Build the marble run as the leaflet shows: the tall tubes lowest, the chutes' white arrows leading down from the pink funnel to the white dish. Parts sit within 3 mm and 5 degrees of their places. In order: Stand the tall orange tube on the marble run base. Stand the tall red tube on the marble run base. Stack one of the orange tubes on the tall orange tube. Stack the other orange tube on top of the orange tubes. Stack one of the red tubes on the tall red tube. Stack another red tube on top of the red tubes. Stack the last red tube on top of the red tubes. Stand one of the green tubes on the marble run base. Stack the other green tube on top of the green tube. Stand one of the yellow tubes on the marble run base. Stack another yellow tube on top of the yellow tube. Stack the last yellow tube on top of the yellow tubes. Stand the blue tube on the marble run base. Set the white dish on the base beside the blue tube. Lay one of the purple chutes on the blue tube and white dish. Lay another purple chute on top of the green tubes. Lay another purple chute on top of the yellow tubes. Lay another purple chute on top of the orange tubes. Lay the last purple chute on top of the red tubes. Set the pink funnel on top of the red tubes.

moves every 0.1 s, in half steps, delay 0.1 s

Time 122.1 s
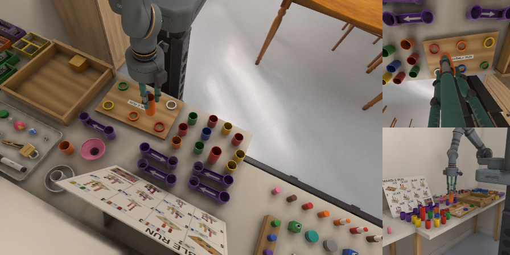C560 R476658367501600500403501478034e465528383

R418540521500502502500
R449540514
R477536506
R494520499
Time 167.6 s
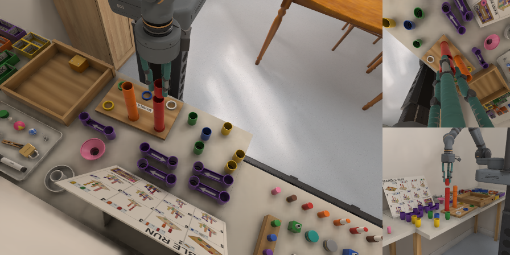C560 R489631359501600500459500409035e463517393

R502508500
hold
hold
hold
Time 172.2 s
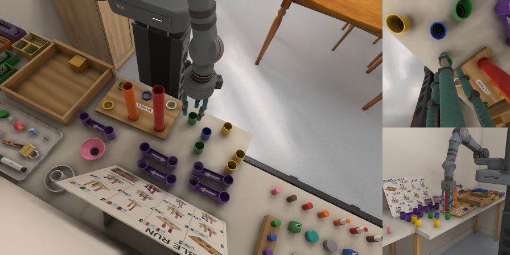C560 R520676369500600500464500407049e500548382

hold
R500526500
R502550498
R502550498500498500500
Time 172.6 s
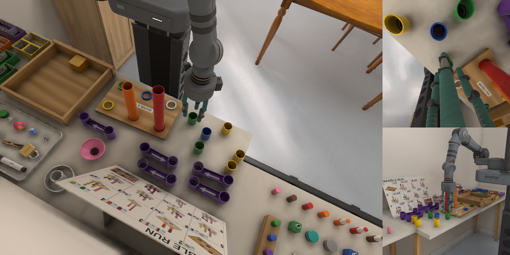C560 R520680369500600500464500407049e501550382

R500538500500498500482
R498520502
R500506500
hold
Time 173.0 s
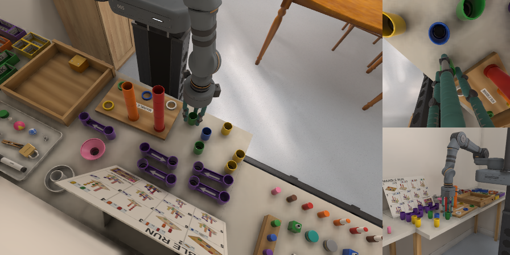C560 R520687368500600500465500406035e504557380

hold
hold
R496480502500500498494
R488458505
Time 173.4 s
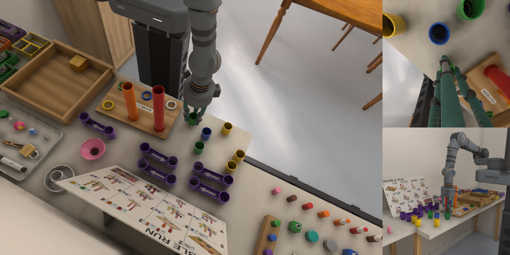C560 R520685368500600500465500406034e503556380

R464450519500496500500
R439454535500490502500
R420462543500488502500
R409468548502488502500
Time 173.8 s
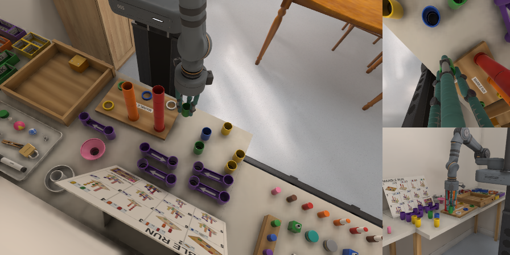C560 R511676374501600499469499405034e497547384

R405476550502486502500
R403482550502486502500
R403486550502486502500
R403490550502486502500
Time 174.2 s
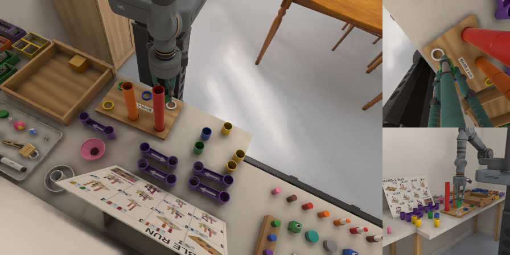C560 R488670386500600500481500402034e481538391

R408496546500486502500
R412502544500486502500
R410504544502486502500
R406508546502486502500
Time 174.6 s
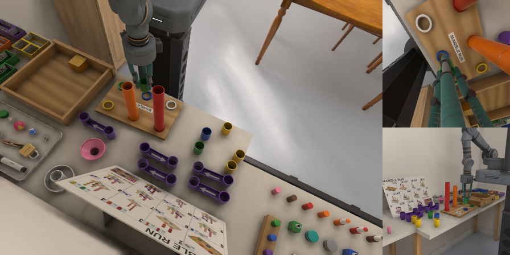C560 R470670395500600499490500400034e473537393

R406514544500488502500e400514545
R412520544500488500500
R435528534500490500500
R467536513
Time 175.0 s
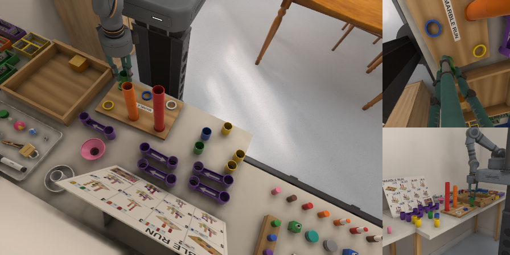C560 R450675406501600499501499400034e453542397

R488526501
Re489504535
R500500502
hold
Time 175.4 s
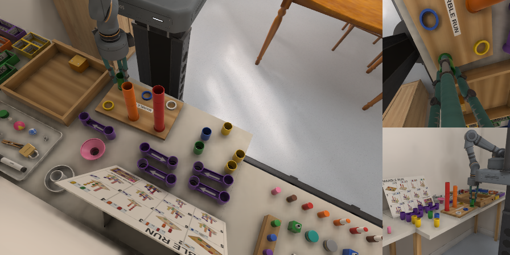C560 R448678406500600500501500400034e452546395

hold
hold
hold
R502504500
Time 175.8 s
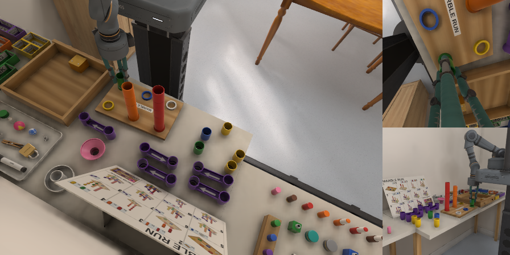C560 R448678406500600500501500400034e452546395

R502508498e500508504
R500510500e498510504
R500510502e498508502
R500510500e498510504
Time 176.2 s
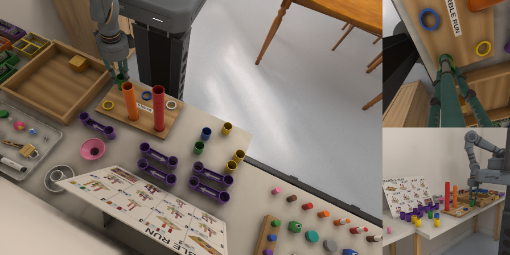C560 R449680406500600500501500400034e452548395

R500512498
R500510500
hold
hold
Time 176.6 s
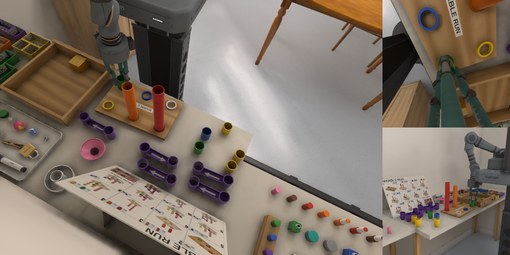C560 R449682406500600500501500400034e452550395

R500502500500500500515
R500500500
hold
hold
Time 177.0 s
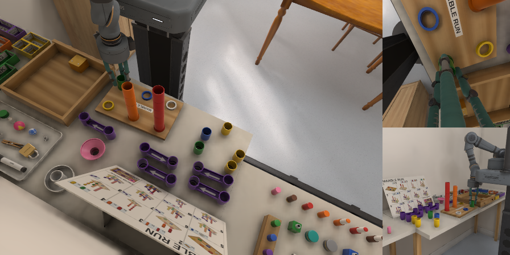C560 R449682406500600500501500400045e452550395

hold
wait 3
R500476498e492472519
R502448498e486440543
R504422500e484416565
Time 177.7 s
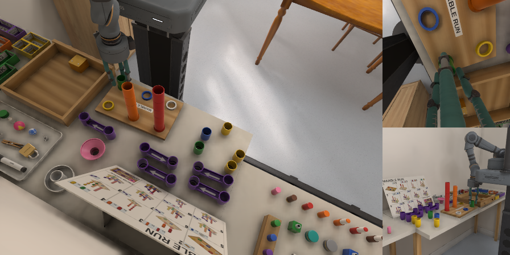C560 R449678405500600500501500400049e451543400

R512412497e488410567
R529418489e498420564
R546436478e513446555
R569458468502498500500
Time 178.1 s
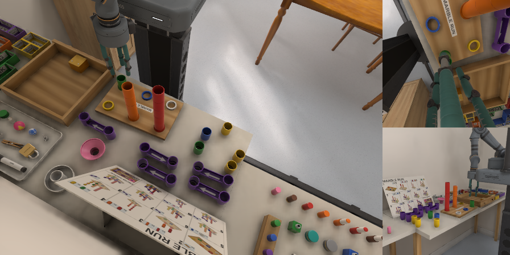C560 R452662404500600500501500400049e450529411

R588478464
R594492456500498500500
R594500454e558510459
R592506456500498498500e559510445
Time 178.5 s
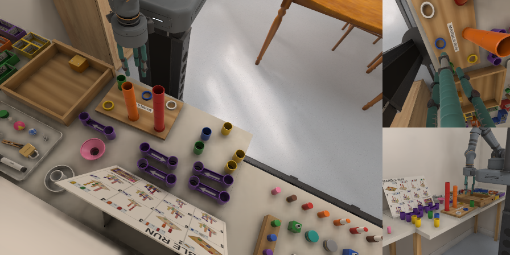C560 R472656395499600500502500400049e461527410

R591510452e561514443
R591512450500498498500e563518443
R591514448e558524453
R585516443498498498500e552532458
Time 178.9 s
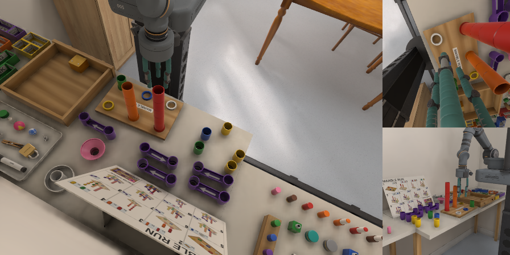C560 R491658384499600501503501400049e475531398

R580516439
R576518432498496500500
R573520426
R565520421
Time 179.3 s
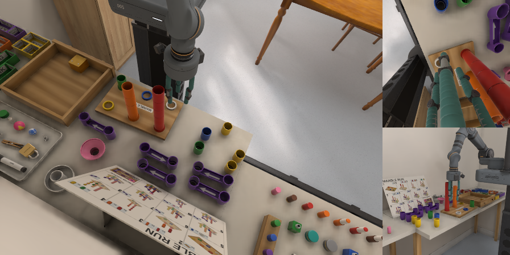C560 R509662370499600501505501400049e486539387

R555520419498498498500
R548522414
R542526409
R534530413496498498500
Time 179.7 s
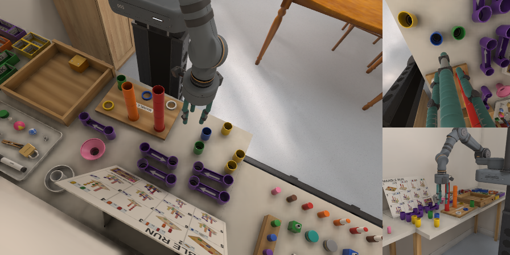C560 R520666354499600501505502400049e492546378

R527534422
R515536449
R506534474
R501520492
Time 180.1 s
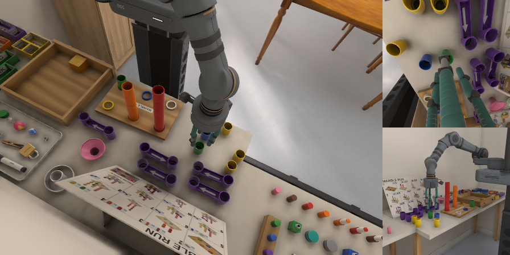C560 R526675338500600501506501400049e498559366

hold
hold
hold
R500526500
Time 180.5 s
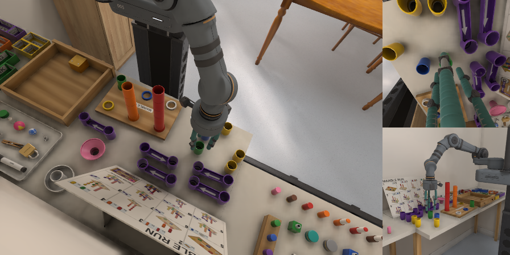C560 R526676337500600500506500400049e498559366

R500550502
R500550502
R500534498500500500481
R498520500
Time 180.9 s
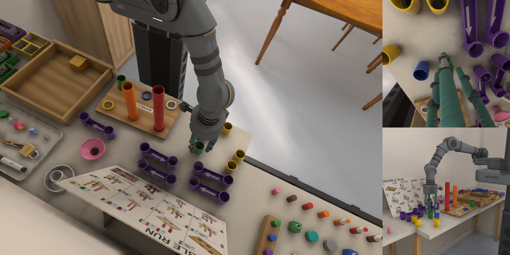C560 R526684338500600500506500400049e499565365

R498508500
hold
hold
hold
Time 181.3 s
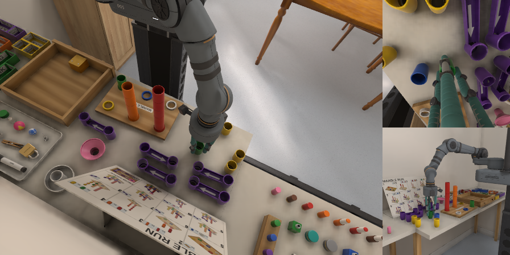C560 R526687337500600500506500400035e500567364

hold
R500500500500500500495
hold
hold
R500472500
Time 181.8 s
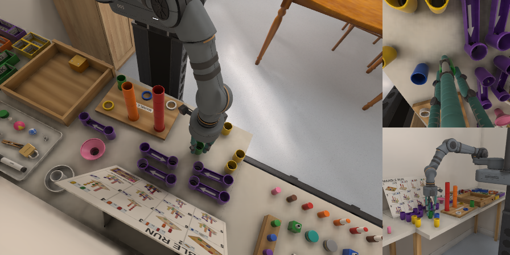C560 R526687337500600500506500400034e500567364

R500442502e487460513
R495416508e480440520
R493404515e478428526
R483410533
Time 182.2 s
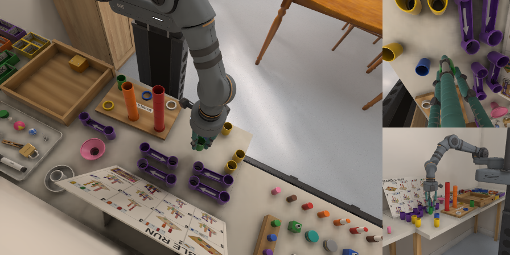C560 R525673338501600499506499400034e495554369

R471430554
R459454575
R448474588502502502500
R442488593
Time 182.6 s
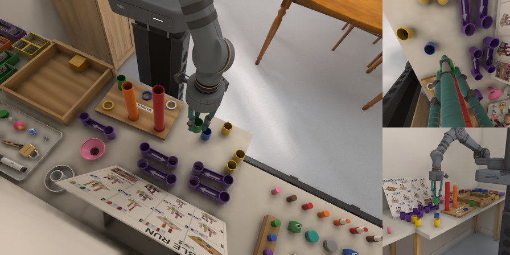C560 R518659351501600499506499400034e487540381

R438496593502502500500
R432500590
R428502586504502500500
R423504579504502502500
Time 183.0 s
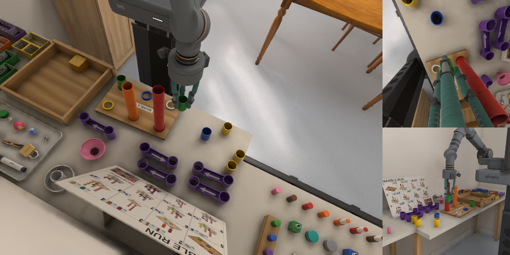C560 R506658369501600498505498400034e481534390

R417506573
R412506568502502500500e454484540
R408506564
R405504558502502502500
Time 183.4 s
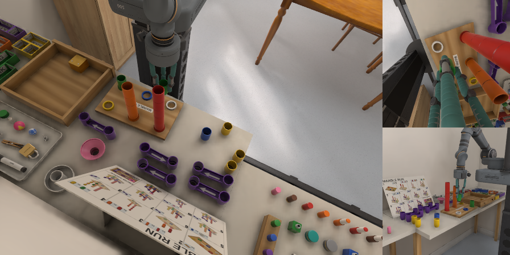C560 R486659387501600499503499400034e470529402

R405504550502502502500
R401508548502502502500
R400510545
R402514544
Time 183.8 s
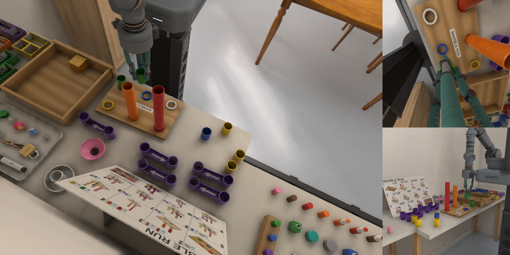C560 R468660397500600499502499400034e462528404

R412518538500502502500e431516534
R441526527e456526522
R475530512e486528497
R494520501e501520488
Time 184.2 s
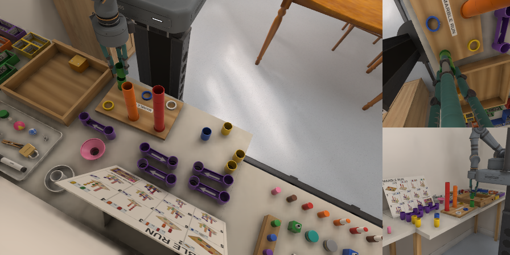C560 R449665406500600500501500400034e448533408

Re502506496
R498500500
hold
hold
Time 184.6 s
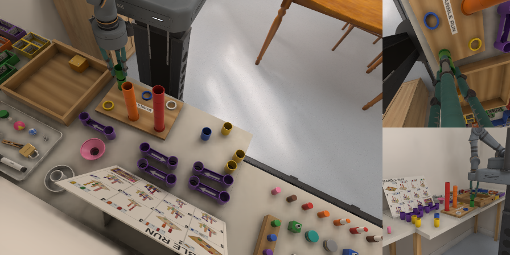C560 R449667406500600500501500400034e449534407

R500504500
R500508502
R500510502
R500510500
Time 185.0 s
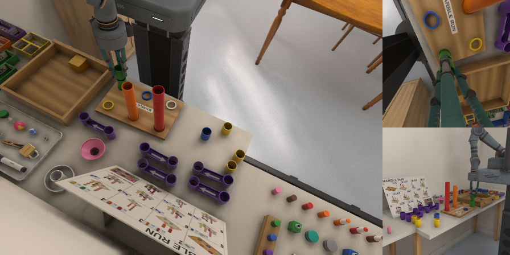C560 R449668406500600500501500400034e449535406

R500510498
R500512500
R500510500
R500506500
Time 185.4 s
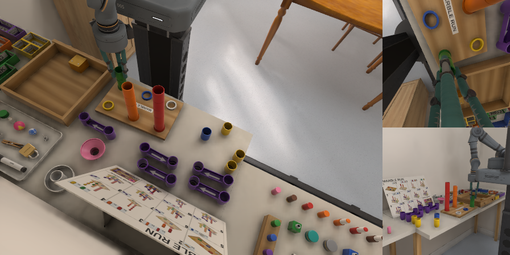C560 R449670406500600500501500400034e449537405

R500502500
hold
hold
R500500500
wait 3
R500500500500500500515
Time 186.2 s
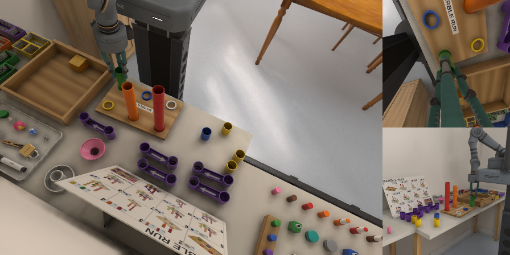C560 R449671406500600500501500400034e449538405

hold
hold
hold
hold
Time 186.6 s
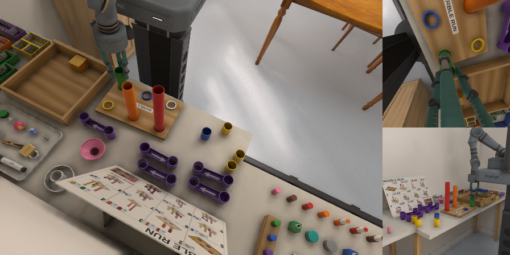C560 R449671406500600500501500400047e449538405

hold
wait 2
R500474500
R502446500
R508422497
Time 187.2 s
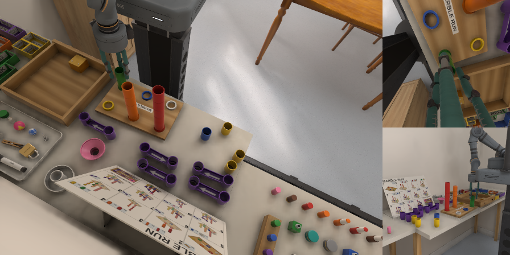C560 R449669406500600500501500400049e449536406

R517412491e485424575
R538426481e498444570
R559450473e517474538
R582476461e536496501
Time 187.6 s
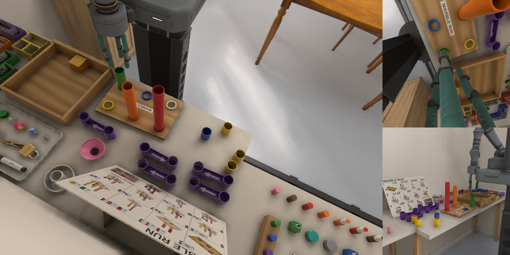C560 R453652404500600499501499400049e447521420

R594494454e549512470
R599506453502498498500e553514448
R599512453e558518439
R598518455e566520436
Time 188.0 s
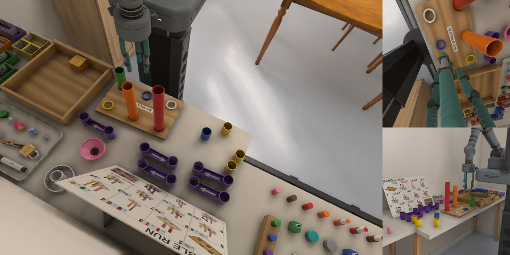C560 R472649395499600500501500400049e457522415

R598520456e569522442
R600522455498498498500e569528450
R598522456
R596522458
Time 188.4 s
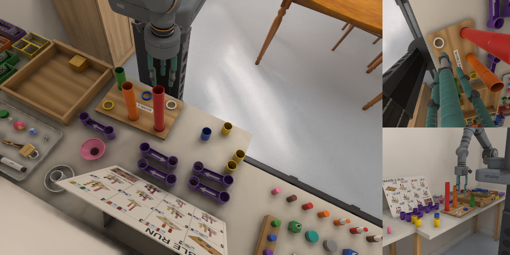C560 R496654383499600501502501400049e476530400

R596524458
R596526458498498498500
R598526458
R598528458
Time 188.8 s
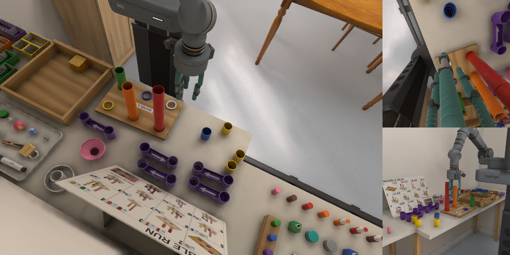C560 R517660374499600501503501400049e490539391

R596528458
R596530460498498498500
R594532460
R590534462e560560475
